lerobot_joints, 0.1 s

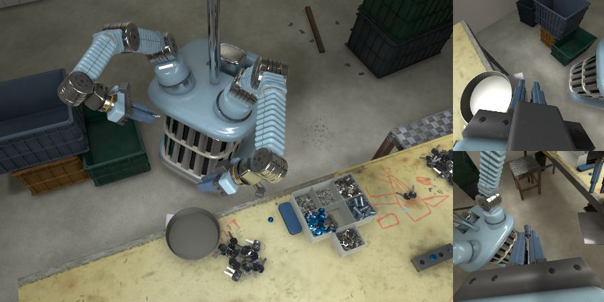R joints -32 45 -11 43 38 110 86, 471 85 127, -47 57 -67, 76 64 1, 11. L joints 9 20 -17 64 34 91 -115, 554 335 80, 27 -68 -68, -96 -12 -26, 17. Torso joints 251. Camera 942 622 1028, -46 -26 -85, -51 86 1
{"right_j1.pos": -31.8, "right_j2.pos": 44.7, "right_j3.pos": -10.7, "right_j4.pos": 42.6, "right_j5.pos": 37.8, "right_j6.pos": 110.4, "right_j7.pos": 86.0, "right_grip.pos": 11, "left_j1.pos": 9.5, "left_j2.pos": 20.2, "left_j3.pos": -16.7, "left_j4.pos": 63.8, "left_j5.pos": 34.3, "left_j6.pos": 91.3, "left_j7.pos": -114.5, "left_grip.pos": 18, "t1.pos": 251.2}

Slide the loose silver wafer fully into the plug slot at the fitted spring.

{"right_j1.pos": -31.8, "right_j2.pos": 44.7, "right_j3.pos": -10.6, "right_j4.pos": 42.5, "right_j5.pos": 37.8, "right_j6.pos": 110.5, "right_j7.pos": 86.0, "right_grip.pos": 9, "left_j1.pos": 11.5, "left_j2.pos": 29.1, "left_j3.pos": -17.1, "left_j4.pos": 49.4, "left_j5.pos": 30.9, "left_j6.pos": 97.4, "left_j7.pos": -116.4, "left_grip.pos": 18, "t1.pos": 251.2}
